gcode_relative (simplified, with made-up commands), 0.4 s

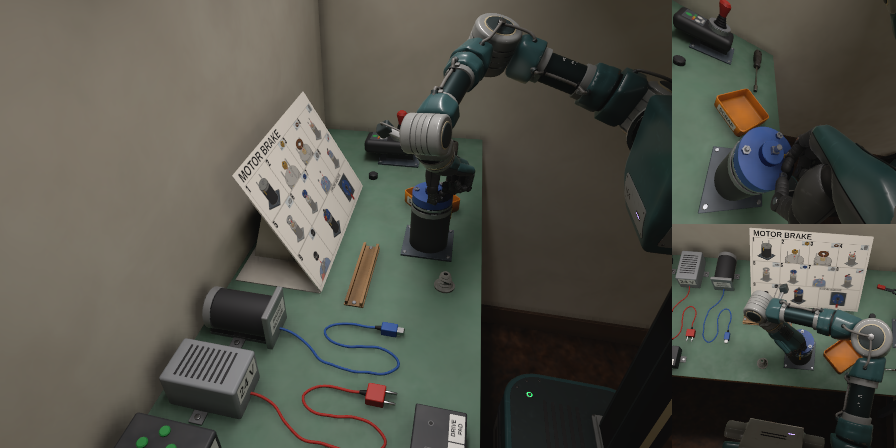R 444 -13 141, 0 0 -100, -45 -89 0, 0, tips 18 35 107, 19 57 109, 6 43 74, -10 40 66, -22 39 60. Base. Camera 422 813 682, 23 -77 -59, -96 -26 -4

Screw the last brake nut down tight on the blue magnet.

G91 G1 X-0.1 Y0.1 Z-0.9 A0.1 B0.2 C-18.1 S0.0
M100 (thumb) 1.2 13.1 -10.5
M100 (index) 3.0 -13.8 -10.7
M100 (middle) 0.1 -0.1 -3.2
M100 (ring) 0.0 0.0 -3.4
M100 (little) 0.8 0.0 -2.1
